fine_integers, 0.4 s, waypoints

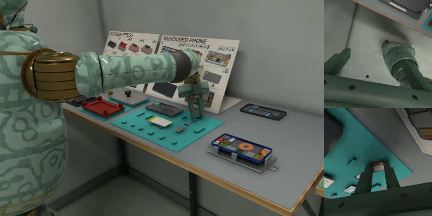R 586 -321 17, -23 -27 -93, 77 -64 0, 24. L 354 374 212, 0 0 -100, 0 -100 0, 110. Base. Camera -289 -800 463, 74 55 -38, 57 -82 -7
58626,-32112,1717,26702,12447,-4950,2443,35398,37379,21200,31415,12,-20,11000,0,0,0

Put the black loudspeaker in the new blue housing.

58313,-32611,5305,26895,12112,-4993,2200,35370,37372,21212,31413,11,-16,11000,-2,-1,0
